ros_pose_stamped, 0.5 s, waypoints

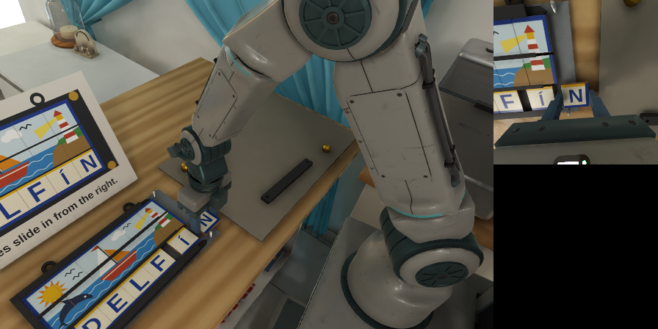R 437 24 22, 1 -1 -100, -13 -99 0, 49. Camera 189 395 626, 29 -66 -70, -87 -48 9
pose: {position: {x: 0.4368, y: 0.0244, z: 0.0218}, orientation: {x: 0.998, y: -0.064, z: 0.003, w: 0.002}}
gripper: {position: 0.0489}

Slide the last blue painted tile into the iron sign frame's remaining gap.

pose: {position: {x: 0.4407, y: 0.0629, z: 0.0207}, orientation: {x: 0.998, y: -0.064, z: 0.003, w: 0.001}}
gripper: {position: 0.0639}
